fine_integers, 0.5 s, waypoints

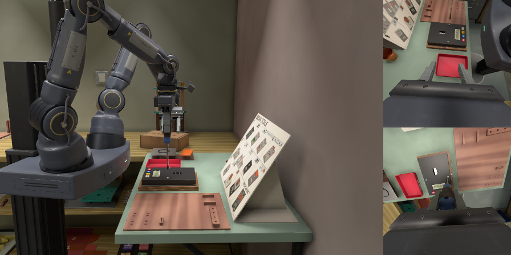R 351 34 228, 0 3 -100, 12 -99 -3, 31. L 296 316 160, 14 -69 -71, -98 -20 0, 56. Base. Camera 616 -1023 443, -16 97 -19, 99 17 1
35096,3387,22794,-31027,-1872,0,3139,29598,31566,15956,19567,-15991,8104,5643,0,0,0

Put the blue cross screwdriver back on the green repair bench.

34685,2049,22957,-25305,-11322,-1522,0,29608,31520,15919,19580,-16004,8100,5643,-6,-4,0
